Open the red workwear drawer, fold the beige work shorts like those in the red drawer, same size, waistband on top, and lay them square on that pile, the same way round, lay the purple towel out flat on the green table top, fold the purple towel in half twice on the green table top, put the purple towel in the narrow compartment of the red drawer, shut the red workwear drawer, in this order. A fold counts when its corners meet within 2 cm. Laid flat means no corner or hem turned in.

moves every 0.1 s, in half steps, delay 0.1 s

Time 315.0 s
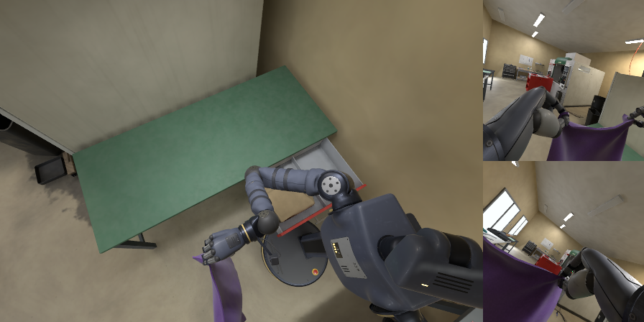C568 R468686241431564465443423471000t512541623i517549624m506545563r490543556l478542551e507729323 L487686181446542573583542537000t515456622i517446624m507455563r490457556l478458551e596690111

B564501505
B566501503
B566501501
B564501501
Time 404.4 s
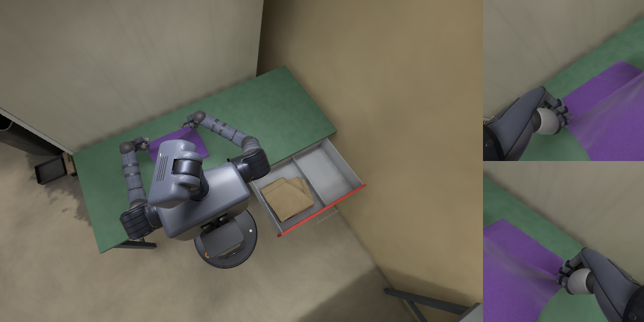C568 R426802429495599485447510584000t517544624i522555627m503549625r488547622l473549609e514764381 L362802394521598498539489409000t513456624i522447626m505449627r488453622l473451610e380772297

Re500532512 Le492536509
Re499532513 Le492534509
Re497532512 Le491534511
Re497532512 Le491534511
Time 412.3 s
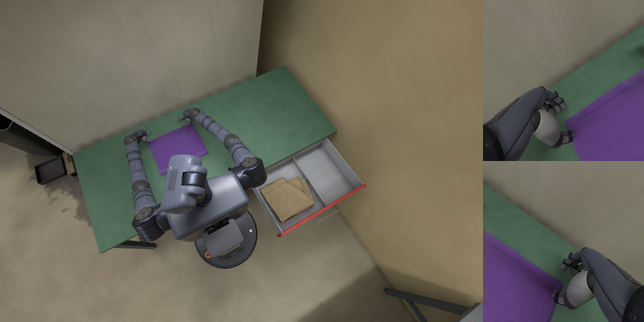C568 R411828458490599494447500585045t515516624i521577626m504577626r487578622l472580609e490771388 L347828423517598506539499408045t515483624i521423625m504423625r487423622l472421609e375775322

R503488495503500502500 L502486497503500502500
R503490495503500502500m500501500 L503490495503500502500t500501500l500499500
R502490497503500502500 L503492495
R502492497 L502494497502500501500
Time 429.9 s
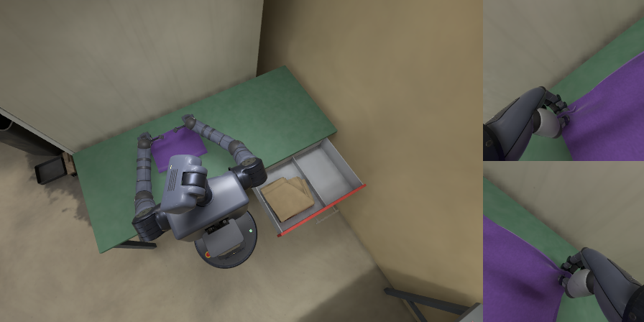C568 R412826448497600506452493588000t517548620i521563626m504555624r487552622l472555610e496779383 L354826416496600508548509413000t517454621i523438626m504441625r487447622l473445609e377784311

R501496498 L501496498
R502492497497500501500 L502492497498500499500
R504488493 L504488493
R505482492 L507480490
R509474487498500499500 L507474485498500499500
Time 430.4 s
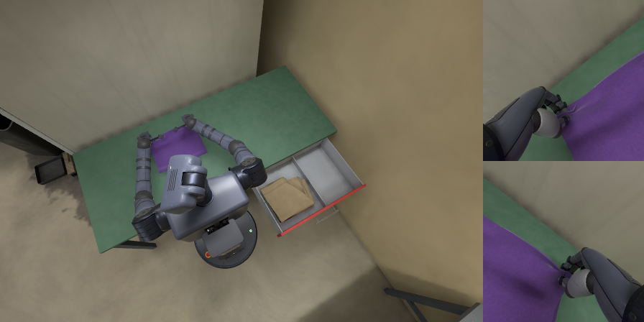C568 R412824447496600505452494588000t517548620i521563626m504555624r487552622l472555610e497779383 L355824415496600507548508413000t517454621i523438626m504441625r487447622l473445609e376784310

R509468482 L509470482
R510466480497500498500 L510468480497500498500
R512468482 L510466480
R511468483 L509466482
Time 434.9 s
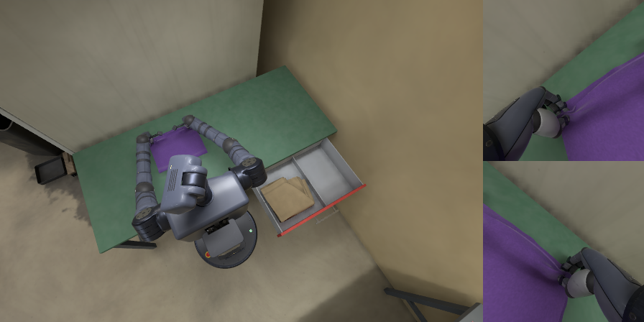C568 R411833449503600494452507587000t517548620i521562627m504554624r487552622l472554610e488775385 L353834420503600496548495412000t517455621i523439626m504442625r487447622l473445609e378778322

hold
Rm501490495
Lt503470483i497524490m501512495
R500500500t502523487i498475490m500492497r500501500l500501500 Lt502475487i497521492m500510496
R499500502t499505498i499487495m500499499r500505500l499505500 L499500502t502478489i498520493m500509496
R498500503502500501500t498487503i502498498m500507501r500508499l499510500 L498500503t502484492i499516494m500507496r500498500l500498500
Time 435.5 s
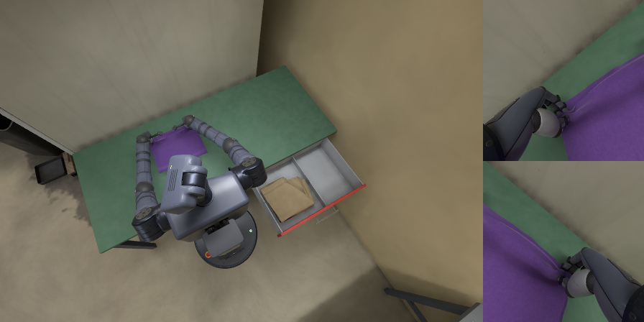C568 R411834449503600494452507588000t517547621i517563627m503554624r487552622l473554610e488775385 L353834420502600496548495412000t516455621i521438626m504441626r487447622l473445609e378778322

R497500505t498487504i503496499m501506502r500507500l500506500 L496498507t500498499i499509497m501503498r500495500l500495500
R496500507503500502500t497477503i501504499m501513501r500509500l501509500 L495498508502500501500t499516502i499496499m501492499r500489500l500491500
R493500510t499489501i500502500m500505500r500505500l500504500 L495500511t499512503i499501500m500498500r500493500l500494500
R495502511503500502500t500489500i500509500m500509500r500510500l500511500 L495502511503500502500t499520502i500491500m500490500r500489500l500489500
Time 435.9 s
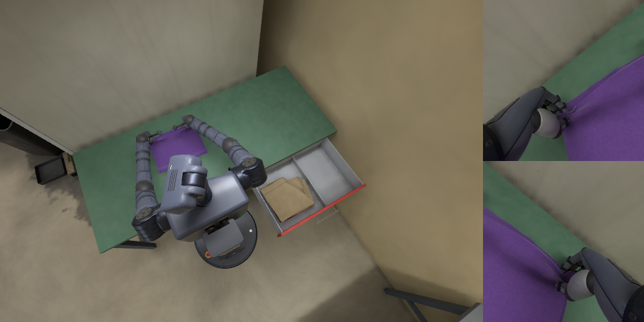C568 R410833450502600496452504588020t515529625i521563625m504565626r487562622l473565610e487774385 L352833421502600496548496412011t516463623i521438625m504438625r487439622l473438609e378777323

R495500511503500502500t500499500i500503500m500501500r500504500l500504500 L495500511503500502500t499508501i500497500m500497500r500496500l500495500
R495500511504500500500t500493500i500510500m500509500r500511500l500510499 L495500511503500502500t500511500i500490500m500490500r500489500l500489500
R493498510504500500500t500499500i500503500m500502500r500503500l500502499 L495500511503500502500t500501500i500498500m500498500r500497500l500497500
R493500510503502502500t500493500i500507500m500507500r500507500l500507500 L493500510503500502500t500507500i500491500m500492500r500491500l500491500
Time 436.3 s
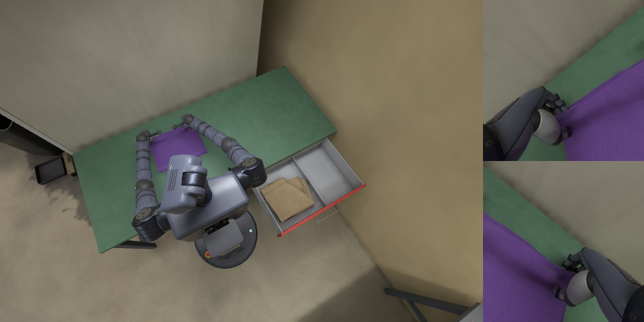C568 R409834453501600498452502588035t515522625i521572625m504572625r487572622l472574609e485773385 L351834424501600498548498412033t515478624i521430626m504429625r487429622l473428609e379775325

R492500512503500502500t500498500i500502500m500502500r500502500l500502500 L493500510503500502500t500502500i500498500m500498500r500498500l500497500
R493500510503500502500t500495500i500504500m500504500r500505500l500504500 L493498510503500502500t500505500i500494500m500495500r500495500l500494500
R493498510503500502500t500498500r500502500 L493498510503500502500t500502500i500498500m500498500r500498500l500498500
R495498511503500502500t500497500i500502500m500502500r500502500l500503500 L493498510505500503500t500503500i500497500m500497500r500497500l500497500
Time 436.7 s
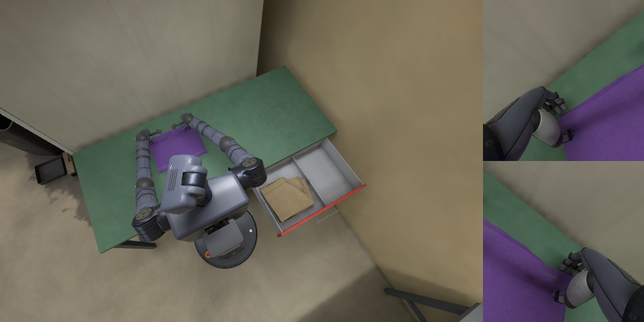C568 R408834455499600501452499588043t515518625i521576625m504576626r487577622l472578609e483771385 L349834426499600501548501412042t515482624i521424626m504425625r487424622l472422610e379774327

R495498511505500503500i500502500m500502500r500502500 L495498511t500503500i500498500m500498500r500498500
R496496509507500504500 L496498509506500502500
R496494507507500504500 L497494508508500503500
R498492503506500502500 L499492502507500504500
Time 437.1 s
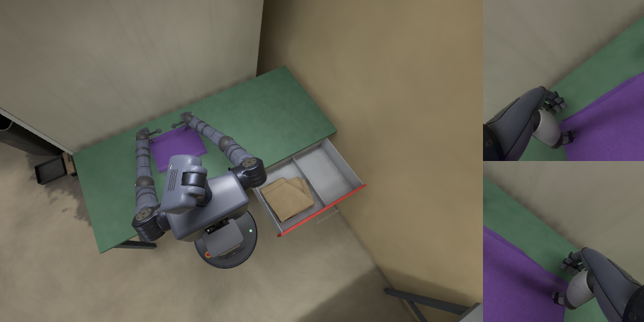C568 R407833458497600505452494588047t515516625i521578625m504578626r487579622l472580609e482771385 L348833428498600505548505412047t515485624i521422626m504422625r487422622l472420610e379774327

R499488502506500502500 L499488502505500503500
R500486500 L498486499503500502500
R502486501503500502500 L498486499503500502500
R502486501 L500486500
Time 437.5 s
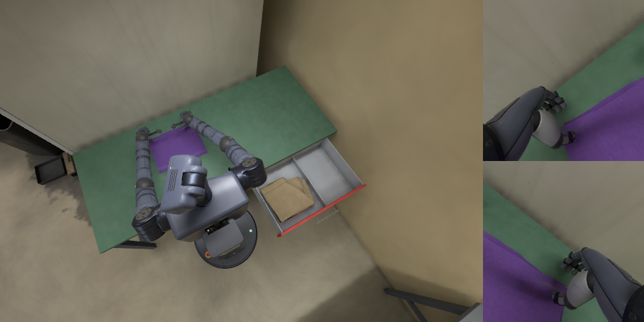C568 R406831458496600508452491587047t515516625i521578625m504578626r487579622l472580609e484772385 L348830429495600508548509413048t515485624i521422626m504422625r487422622l472420610e379775325

R501488498502500501500 L500488500502500501500
R499488497502500501500 L500486500
R500488500502500501500 L501488498502500501500
R500488500502500501500 L500488500
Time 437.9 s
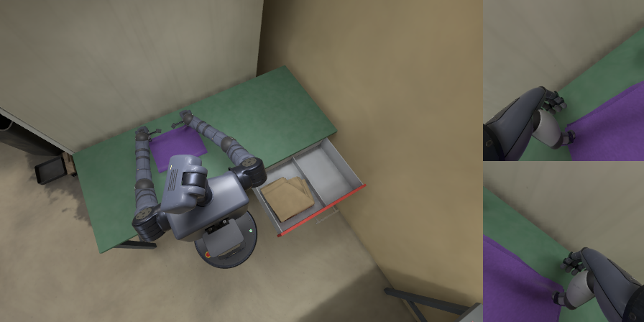C568 R406828458495599510452489587047t515516625i521578625m504578626r487579622l472580609e486773385 L347828429495599509548511413048t515485624i521422626m504422625r487422622l472420610e378776324

R500490500502500501500 L500492500502500501500
R500494500 L502492501
R500496500 L501496498
R500496500
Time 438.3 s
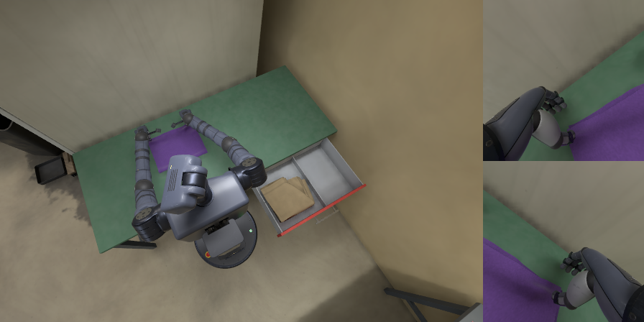C568 R406826458494599511452488587047t515516625i521578625m504578626r487579622l472580609e486773386 L348826429494599510548512413048t515485624i521422626m504422625r487422622l472420610e378776324

hold
hold
L505498496502500501500
R500498500502498501500 L508498491
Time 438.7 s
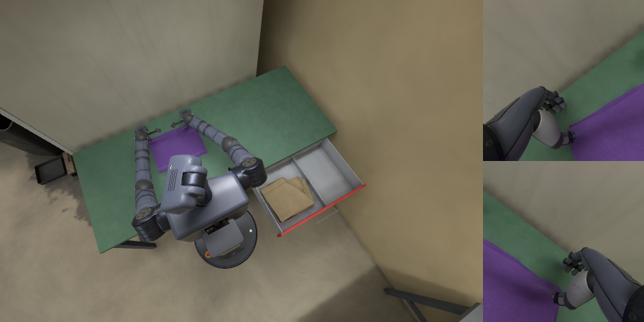C568 R406826458494599511452488587047t515516625i521578625m504578626r487579622l472580609e487773386 L348826429494599511548513413048t515485624i521422626m504422625r487422622l472420610e378777323

R498498499502496501500 L516498479503500502500
R499498497500494500500 L524494470506500502500
R497496498500492500500 L535494461506500502500e499536447
R497494498502490501500 L543492456507500504500
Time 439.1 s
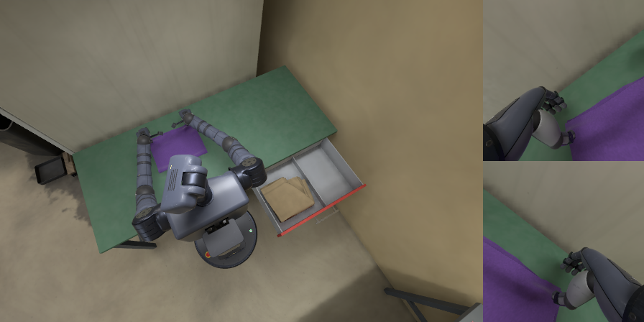C568 R406825458493599511449487585047t515516625i521578625m504578626r487579622l472580609e487773386 L353825423492599515547517413048t515485624i521422626m504422625r487422622l472420610e378783315

R497496498502490501500 L551494454507500504500
R497498498502490501500 L554494457507500504500
R497496498502488501500 L555494459508500503500
R497496498502488501500e513496509 L557494463509500504500
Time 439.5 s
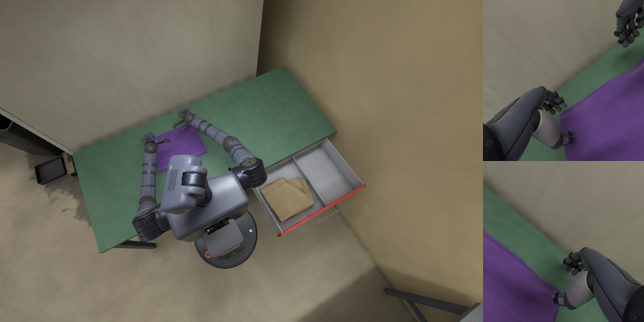C568 R405825458492599512442486580047t515516625i521578625m504578626r487579622l472580609e489773387 L364823414489597520547523415048t515485624i521422626m504422625r487422622l472420610e382791303

R497498498502488504500 L559496467508500505500
R495498497502486504500 L561498468508500505500
R496502495502486501500 L562500474507500504500e513512465
R495502497502486501500 L565502478507500504500e507508474
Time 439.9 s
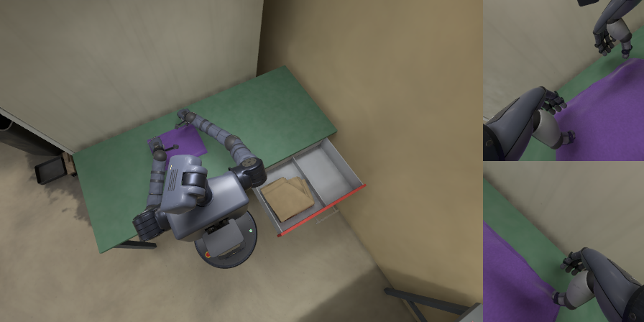C568 R404824457489599512435483574047t515516625i521578625m504578626r487579622l472580609e491772388 L377822407485595527546530417048t515485624i521422626m504422625r487422622l472420610e387796294

R493502496500484500500 L564502482507498504500e514508483
R492502497502486501500 L566502486506498502500e514508490
R495502497501486503500 L568500491505498503500e509504497
R495504497501486503500 L568502491505498503500e508502503
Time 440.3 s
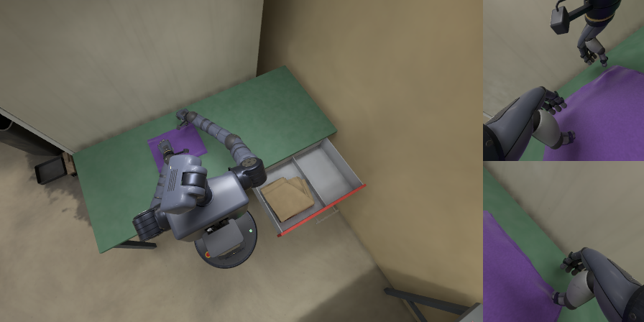C568 R402825456487598512427482566047t515516625i521578625m504578626r487579622l472580609e491771389 L391823404482593531546536419048t515485624i521422626m504422625r487422622l472420610e390798291

R495504497502486501500 L569502497505500503500e520504506
R493504496502486501500 L567502503505500503500e535508508
R495506497500486500500 L566504509505498503500e545508512
R495506497501486503500 L566504516507498504500e546506518
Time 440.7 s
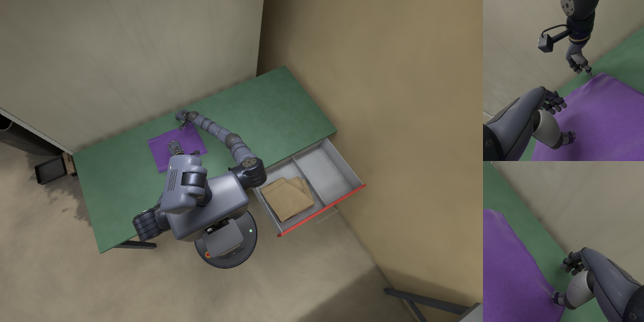C568 R401826455485598511421482558047t515516625i521578625m504578626r487579622l472580609e491770390 L405823404479592535546540421048t515485624i521422626m504422625r487422622l472420610e396799293

R495510497501486503500 L564508522
R495514497501486503500 L559512526504500500500
R495518497502488501500 L554522530504500500500
R498522496502490501500 L551530528503500502500e525492535
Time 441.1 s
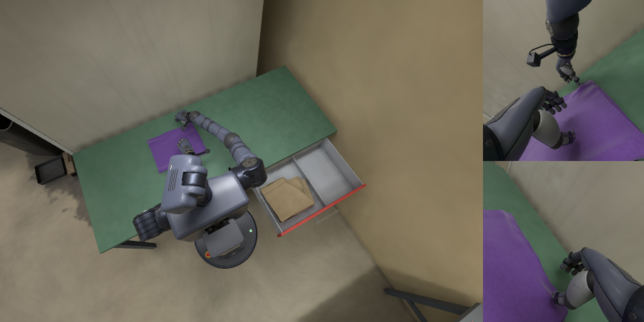C568 R400829455483598510416480550047t515516625i521578625m504578626r487579622l472580609e489769390 L418826410478590538546544423048t515485624i521422626m504422625r487422622l472420610e406799299

R498520496502492501500 L542528523503500502500e505488537
R499516497500494500500 L530522517e495488533
R498510499500496500500 L521514511e495490526
R498506499 L513510506e495492518
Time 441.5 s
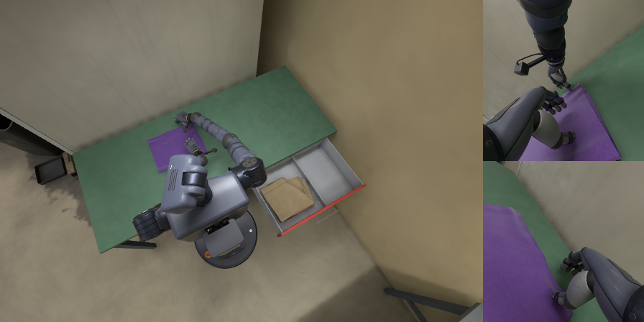C568 R399833454482598510413479546047t515516625i521578625m504578626r487579622l472580609e486769389 L425831414477589539545545423048t515485624i521422626m504422625r487422622l472420610e407797306

hold
hold
L500500500
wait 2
R500502500 Le494498506
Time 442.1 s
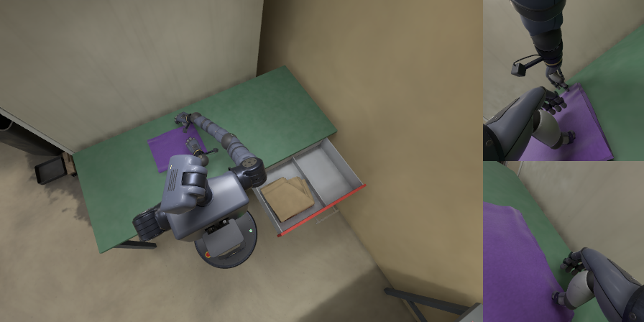C568 R399833454482598510413479545047t515516625i521578625m504578626r487579622l472580609e486769389 L426832414477589539545545423048t515485624i521422626m504422625r487422622l472420610e406796307

L500500500
R500504500 L500504500e487494508
R500506500 L500506500e486494510
R500508500 L500508500e491496506
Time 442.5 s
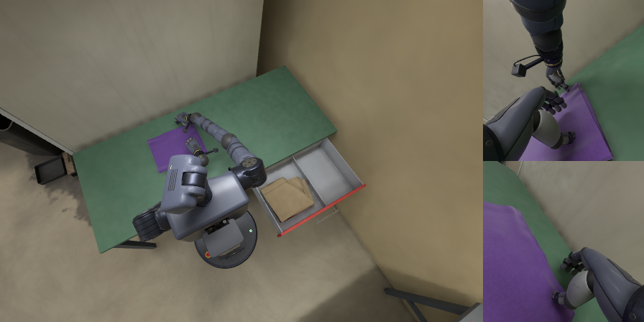C568 R399834454482598510413479545047t515516625i521578625m504578626r487579622l472580609e485769388 L426832415477589539545545423048t515485624i521422626m504422625r487422622l472420610e404795308

R500508500 L500510500
R500508500 L500510500
R500508500 L500510500
R500508500t501499500 Lt501501500
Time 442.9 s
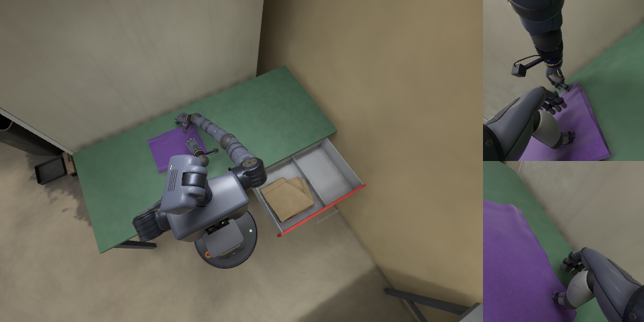C568 R399835454482598510413479545047t514516624i521578625m504578626r487579622l472580609e484768388 L426833414477589539545545423047t514484624i521422626m504422625r487422622l472420610e404795309

R502510501
L499508502
Lt501503501
Rt501499500
Lt501504501
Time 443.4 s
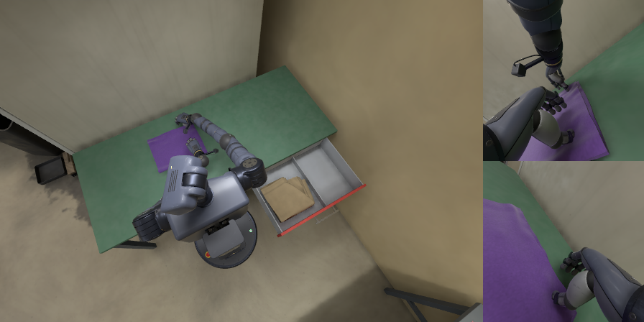C568 R399835454482598510413479545047t515516624i521578625m504578626r487579622l472580609e484768388 L426833414477589539545545423045t514482624i521422626m504422625r487422622l472420610e404795309

hold
R504508498499500502500 L500508500t502505501
R508508498 L502508497
R517508496499502502500t501498501 L507508493502502501500t502506500
R526508493502504501500t501496501 L511508486502504501500
